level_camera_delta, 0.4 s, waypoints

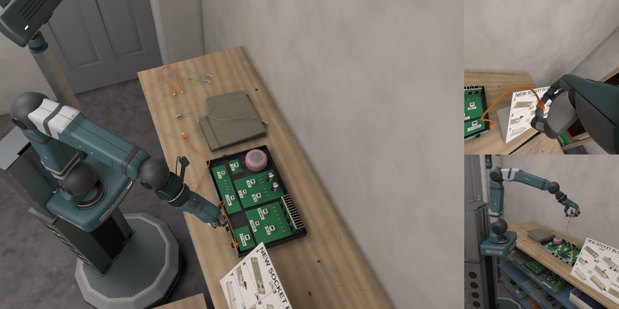R -55 983 427, 17 98 5, 82 -11 -56, 4, tips 18 33 106, 18 60 107, 7 44 63. Base. Camera 1410, 0 83 55, 100 0 0

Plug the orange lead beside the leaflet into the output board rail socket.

R500500500500500500496t499507495i502492496m500501500 B495500503
